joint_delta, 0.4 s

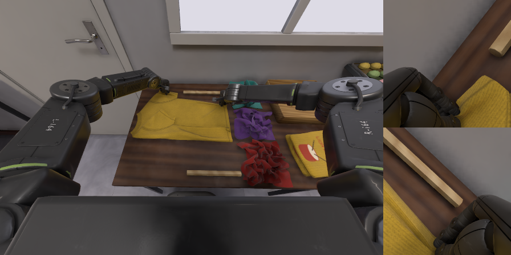R joints 86 35 -115 88 -138 47 -97, 615 -165 774, 4 0 -100, 100 -3 4, 0, tips 10 32 105, 18 40 105, 2 41 106, -11 38 103, -23 39 92. L joints 80 22 -108 52 79 -30 25, 704 150 774, 3 -1 -100, -96 29 -4, 0, tips 13 -33 105, 19 -45 106, 6 -43 106, -10 -38 102, -23 -40 92. Torso joints 656. Base. Head 0 58. Camera 122 0 1312, 53 0 -85, 0 -100 0

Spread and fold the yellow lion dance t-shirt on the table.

R516514502532503519502500t508537479i497480489m503489494r500500500l500500500 L549559488625426476602500t504466479i497521489m499510494r500499500l500500500 B500500500 E500500
